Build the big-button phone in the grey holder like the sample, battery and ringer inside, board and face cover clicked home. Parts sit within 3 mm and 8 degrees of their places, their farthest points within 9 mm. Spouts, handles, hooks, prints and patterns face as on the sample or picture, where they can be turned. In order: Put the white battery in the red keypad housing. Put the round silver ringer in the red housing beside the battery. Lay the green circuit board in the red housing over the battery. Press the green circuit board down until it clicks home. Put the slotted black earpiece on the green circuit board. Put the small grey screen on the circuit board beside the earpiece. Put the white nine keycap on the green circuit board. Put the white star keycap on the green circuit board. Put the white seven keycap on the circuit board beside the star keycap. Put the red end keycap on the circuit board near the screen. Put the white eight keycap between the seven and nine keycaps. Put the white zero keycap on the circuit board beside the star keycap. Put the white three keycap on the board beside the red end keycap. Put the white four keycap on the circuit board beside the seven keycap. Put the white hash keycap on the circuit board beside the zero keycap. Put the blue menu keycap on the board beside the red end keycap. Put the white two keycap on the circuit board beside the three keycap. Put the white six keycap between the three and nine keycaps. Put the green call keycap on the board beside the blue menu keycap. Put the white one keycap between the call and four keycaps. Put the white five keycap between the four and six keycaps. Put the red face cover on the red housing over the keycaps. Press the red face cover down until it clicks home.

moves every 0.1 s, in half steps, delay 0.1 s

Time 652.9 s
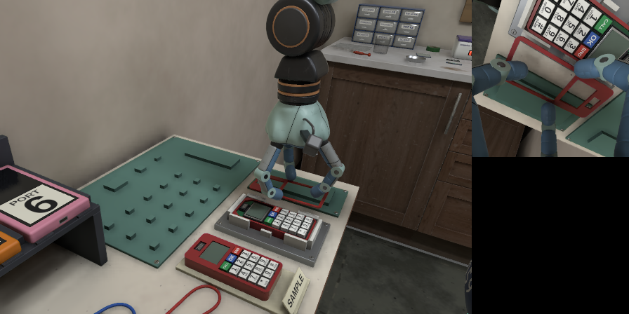C527 R533574367509600497411510545056t500466639i532516637m467516637e562436348

R472504444499500503500
R483506466
R492506486
hold
hold
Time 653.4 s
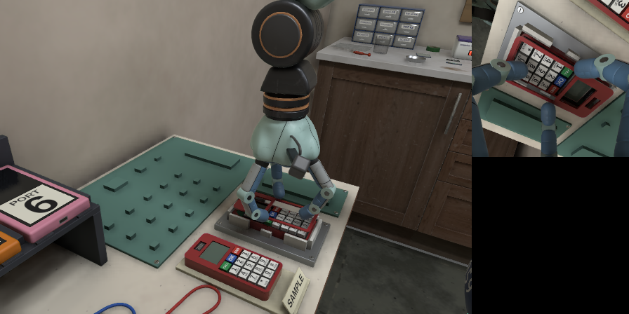C527 R527576356508600496411509545056t500466639i532516637m467516637e559436343

hold
R501504502494498500500
R500508500490498502500
R500510500
R500508500
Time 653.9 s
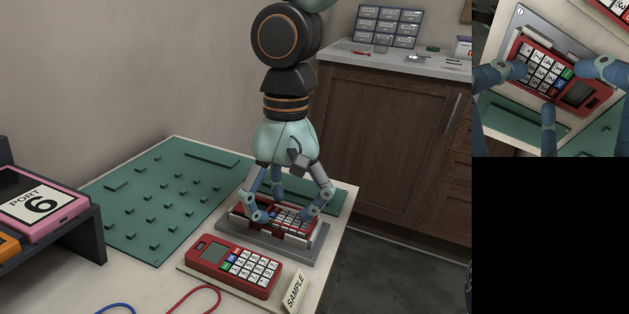C527 R527577356507599492411510543056t500466639i532516637m467516637e558437344

R499504503
hold
R499500503
R499500503499500498500
R501502502503500497500
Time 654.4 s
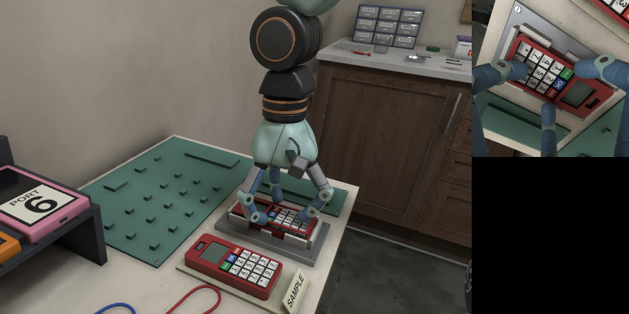C527 R527577356507599492411510543056t500466639i532516637m467516637e557438345

R500504500507500497500
R499504496509500501500
R500504496507500506500t500501500
R501500497t500498502i496500501m505500501
R500496500t500495504i501503505m500503505
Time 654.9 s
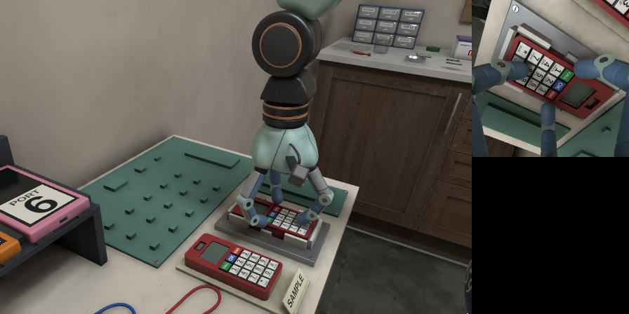C527 R527578356506600497410507544055t500466639i532516637m467516637e557438343

R500494500t500494505i504505508m496505508
R500492500t500494504i505505507m495505507
R500486500t500495502m497503503
R501482502t500502498i494497492m505497492
R497490503499500498500t500508492i489494487m510494487
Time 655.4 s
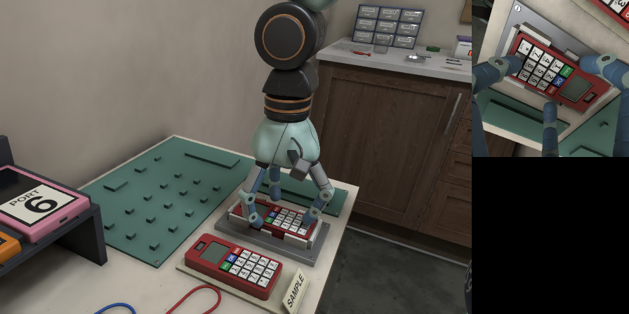C527 R527576356506600497410507544069t500458645i537522645m463521645e559436343

R493502503499500496500t500508490i490494489m510494489
R491508504498500494500t500509491i497498495m503498495
R491508504498502494500t500506496i501501500m499501500
R493508503498502494500t500500502i497498498m503499498
R493506503498500494500t500495503i498499499m502499499
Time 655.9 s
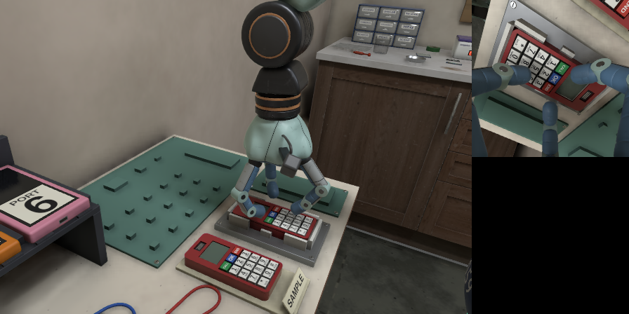C527 R525576357510599496411511545046t500470634i527516634m472516633e557437343

Rt500501497
R498502501t500501497i498499499m502499499
Rt500503497i496497499m504498499
Rt500499500i499499500m501500500
R500502500t500502498i497498499m503498499
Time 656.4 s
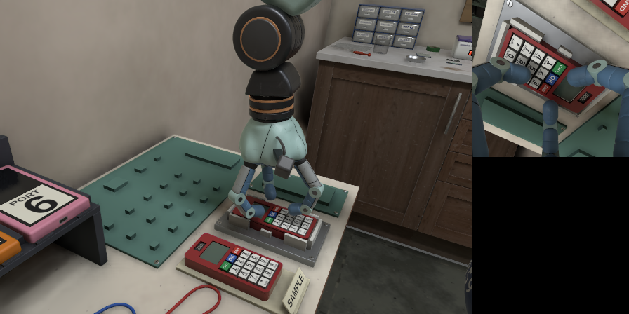C527 R525577357512599495411513544040t500469633i523513632m477514632e555439344

R500514500t500500499i501501500m499500500
R500524500t500502499i498499499m502499499
R500524500i503502501m497501501
R500518500
R502518499t500500501i504503503m497503503
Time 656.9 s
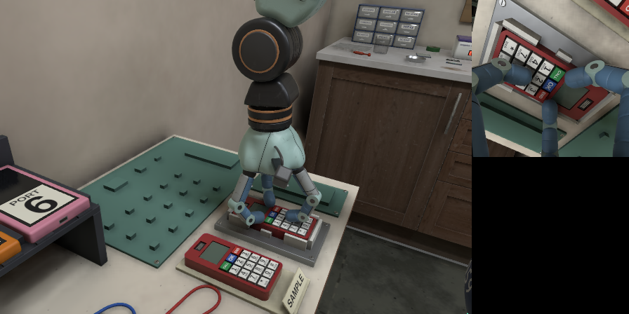C527 R524581357512599495411513544037t500471632i522512630m477512630e553441345

R502522499
R502526499i504504504m497504504
R502528499t500500501m496504505
R502528499i504505505
R502528499t500500502i505505506m496505506
R502530499
Ri506506507m495506507
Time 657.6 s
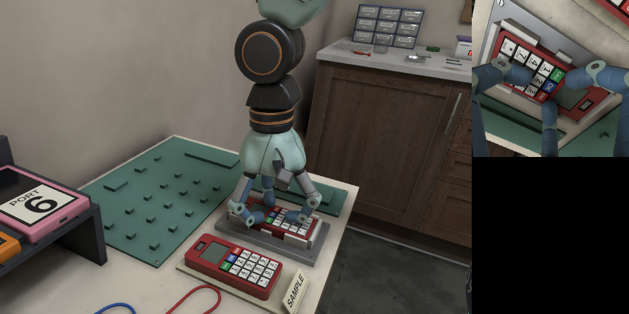C527 R524581357511599496411511544038t500471631i522512628m477512629e553441345

Rt500500503
Ri507507508m494507508
hold
Rt500499503i508508509m493507509
Rt500499504i509508510m492508510
Ri509509510
Ri511510510m490509510
R496502501499500498500t500495503i515512510m486511509
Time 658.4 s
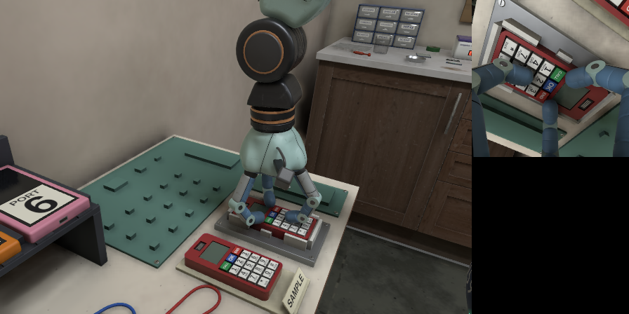C527 R525581357510599496411511544037t500472633i522513630m477513630e553441345

R498504501499500496500t500494503i516513510m485512509
R501508502t500495502i523515511m479514511
R503500501499504496500t500492508i532520513m469520513
R503484501499512498500t500481511i533520511m468519511
R505462502503528503500i533519507m467517507
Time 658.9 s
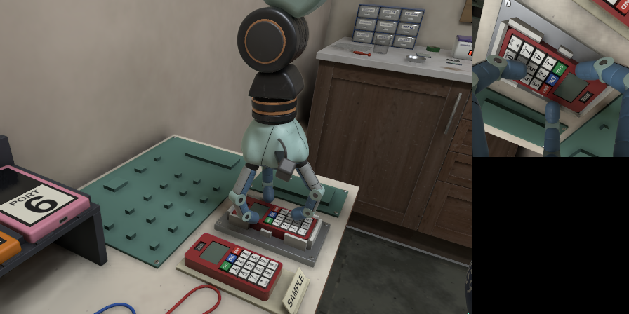C527 R525577357510599496412511546067t500463640i534522643m461525645e555439344

R507438506507542506500i515509500m495501500
R515422505507548508500i494494500m508493500
R517430504507544508500i487490499m512491499
R510452505505530507500t500499499i488492499m508494499
R506472504501516504500t500499500
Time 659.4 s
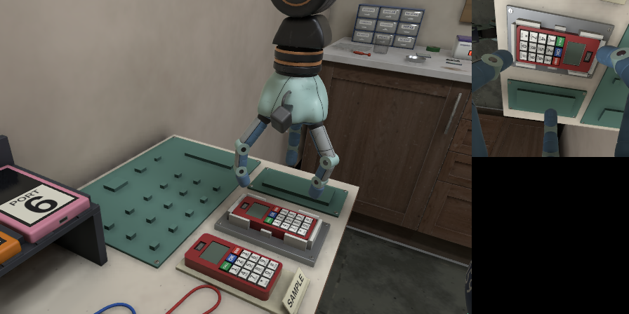C527 R528560359501600499436502577093t500448647i549528647m452528647e572427338

Ri497498500
R500498500500502500500
hold
hold
R500502500
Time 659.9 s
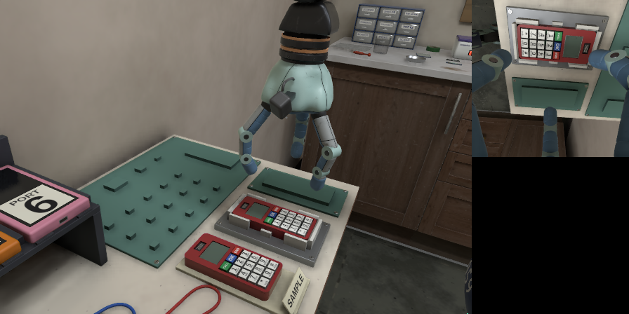C527 R528558359501600499438501579091t500447647i546527646m453527646e574426337

hold
hold
hold
hold
hold
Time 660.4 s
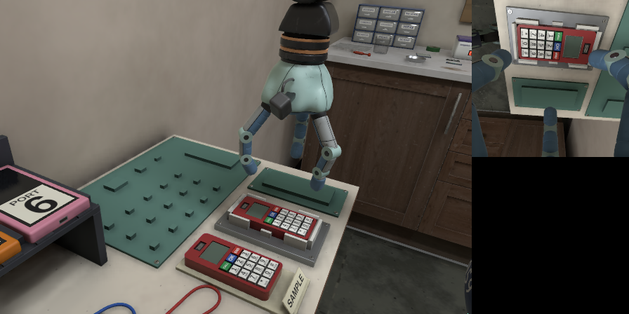C527 R528558359501600499438501579091t500447647i546527646m453527646e574426337

done
